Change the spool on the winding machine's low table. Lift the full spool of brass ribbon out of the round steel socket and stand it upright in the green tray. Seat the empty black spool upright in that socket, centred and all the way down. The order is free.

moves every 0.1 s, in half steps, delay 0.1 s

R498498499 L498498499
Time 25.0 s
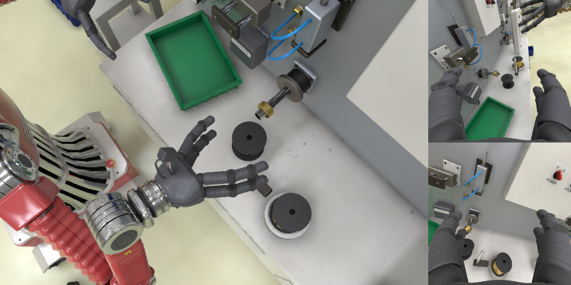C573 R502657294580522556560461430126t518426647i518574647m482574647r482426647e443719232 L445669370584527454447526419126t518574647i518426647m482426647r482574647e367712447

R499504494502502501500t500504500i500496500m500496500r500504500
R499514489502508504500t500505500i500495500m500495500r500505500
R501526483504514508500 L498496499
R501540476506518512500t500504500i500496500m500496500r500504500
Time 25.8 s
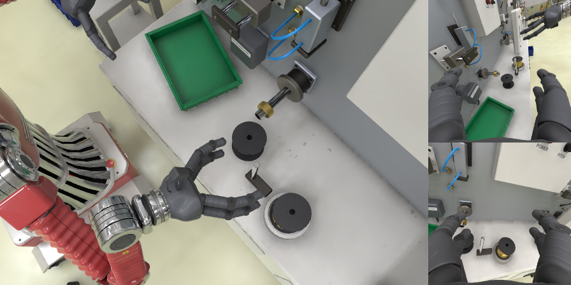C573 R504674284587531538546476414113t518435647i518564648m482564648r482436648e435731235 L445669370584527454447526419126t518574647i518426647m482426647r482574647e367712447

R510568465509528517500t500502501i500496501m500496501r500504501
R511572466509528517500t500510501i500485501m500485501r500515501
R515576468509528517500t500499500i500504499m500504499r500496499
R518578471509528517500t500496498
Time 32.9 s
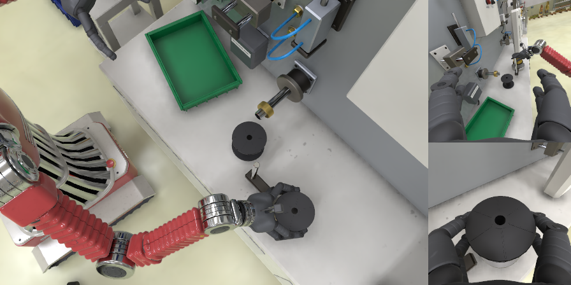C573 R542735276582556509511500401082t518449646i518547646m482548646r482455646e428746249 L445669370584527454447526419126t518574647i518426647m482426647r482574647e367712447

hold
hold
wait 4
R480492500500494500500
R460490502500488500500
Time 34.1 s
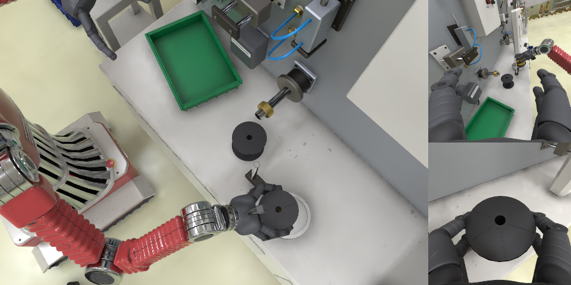C573 R527734277580556521526500403082t518449646i518547646m482548646r482456646e414749242 L445669370584527454447526419126t518574647i518426647m482426647r482574647e367712447

R401494542500468500500e433506476
R411496555500470500500e445506485
R420498570500470500500e461506492
R430498577500472500500e474506498
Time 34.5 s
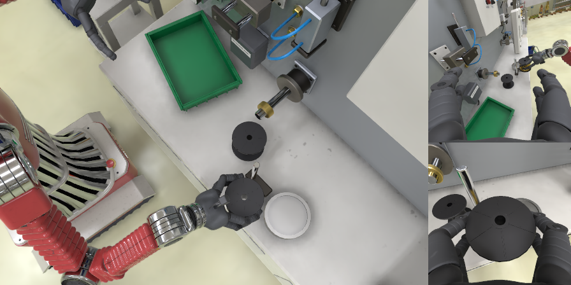C573 R506735288573556539547499412082t518449646i518547646m482548646r482456646e402750239 L445669370584527454447526419126t518574647i518426647m482426647r482574647e367712447

R435498584502474501500e486506502
R440498587502474501500
R448496589500476500500
R456496592500478500500
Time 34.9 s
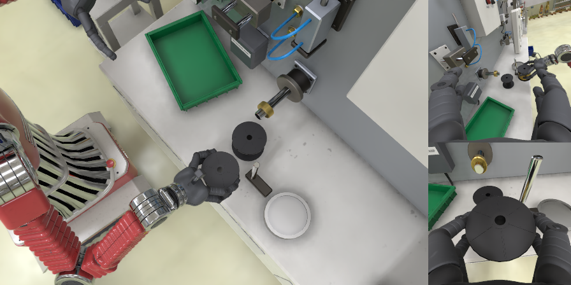C573 R493736308564556553564500423082t518449646i518547646m482548646r482456646e401752240 L445669370584527454447526419126t518574647i518426647m482426647r482574647e367712447

R463494596500480500500
R468492599502480501500
R477488601502482501500
R484484602500486500500
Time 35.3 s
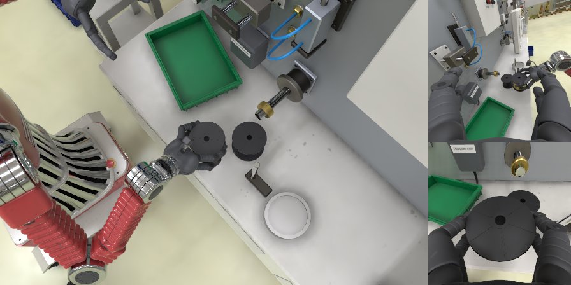C573 R485737330555556562575500433082t518449646i518547646m482548646r482456646e409754248 L445669370584527454447526419126t518574647i518426647m482426647r482574647e367712447

R487482604500486500500
R489482605500486500500
R491482599500488500500
R490482601503488500500
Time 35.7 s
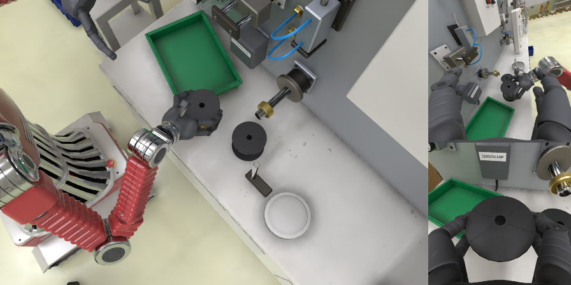C573 R483735353549557567581500441082t518449646i518547646m482548646r482456646e422756264 L445669370584527454447526419126t518574647i518426647m482426647r482574647e367712447

R489482605503488500500
R489486605500490500500
R488490600500492500500
R483498601500492500500
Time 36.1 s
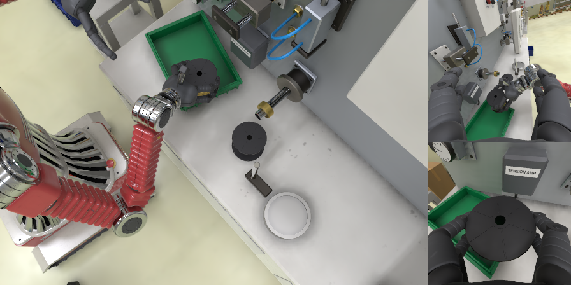C573 R481733377543556570585500448082t518449646i518547646m482548646r482456646e429755284 L445669370584527454447526419126t518574647i518426647m482426647r482574647e367712447

R478506587501494498500
R476512570503496500500
R480512548
R485508529500498500500
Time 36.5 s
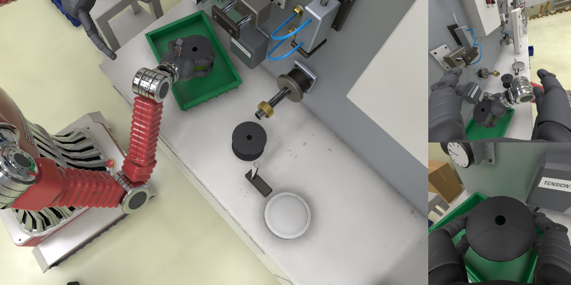C573 R476737395540556572587500451082t518449646i518547646m482548646r482456646e427756295 L445669370584527454447526419126t518574647i518426647m482426647r482574647e367712447

R491500511
hold
hold
hold
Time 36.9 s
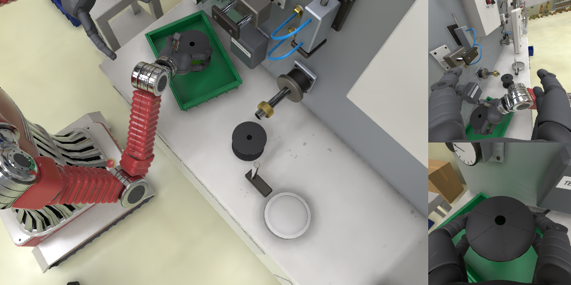C573 R475738398540556572588500452082t518449646i518547646m482548646r482456646e426756296 L445669370584527454447526419126t518574647i518426647m482426647r482574647e367712447

hold
R496504495
R496518492
R496534492499500502500
R496538495
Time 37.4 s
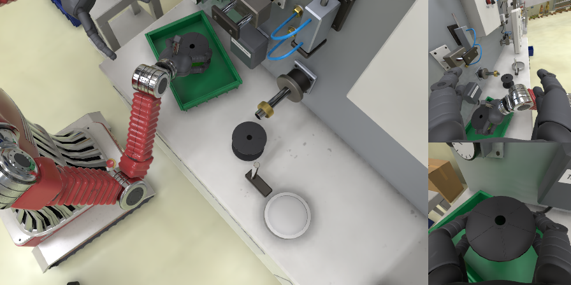C573 R475742397540556572588500452082t518449646i518547646m482548646r482456646e424758294 L445669370584527454447526419126t518574647i518426647m482426647r482574647e367712447

R495534496
R497522498e491504483
R498512496
R498506496
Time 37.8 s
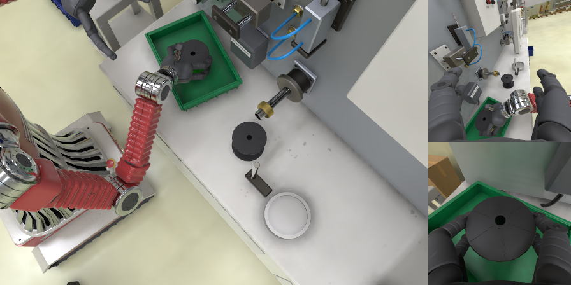C573 R475751397539557572588500452082t518449646i518547646m482548646r482456646e421759290 L445669370584527454447526419126t518574647i518426647m482426647r482574647e367712447

R498502499
R498500499
R497500498
hold
